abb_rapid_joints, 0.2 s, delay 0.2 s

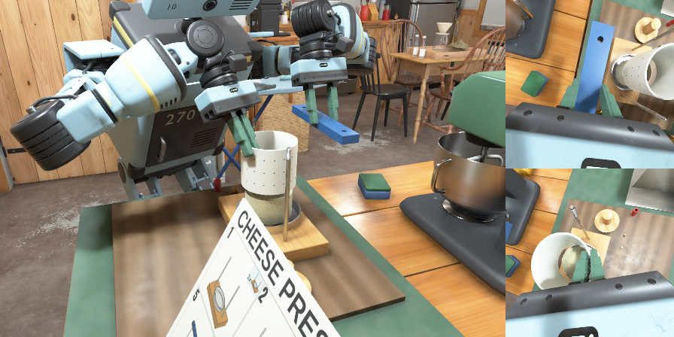R joints 115 37 -61 117 -116 102 63, 548 -147 212, 57 7 -82, 12 -99 0, 5. L joints 127 25 -70 103 82 -99 -124, 535 66 226, 35 -12 -93, -34 -94 0, 37. Torso joints 354. Base. Camera 1060 -555 476, -71 57 -42, 63 78 0
T_ROB_R: MoveAbsJ [114.7,36.5,-60.7,116.9,-116.5,101.9,62.6], vmax, fine, tool0;
T_ROB_R: g_MoveTo 5.4;
T_ROB_L: MoveAbsJ [126.7,25.3,-70.3,102.6,81.5,-98.8,-124.5], vmax, fine, tool0;
T_ROB_L: g_MoveTo 37.2;
Set_torso [354.0];
Set_base [0.0,0.0,0.0];

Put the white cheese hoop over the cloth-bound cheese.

T_ROB_R: MoveAbsJ [113.5,37.0,-61.0,117.3,-117.3,101.0,62.7], vmax, fine, tool0;
T_ROB_R: g_MoveTo 0.4;
T_ROB_L: g_MoveTo 27.3;
Set_base [-0.1,0.0,0.0];
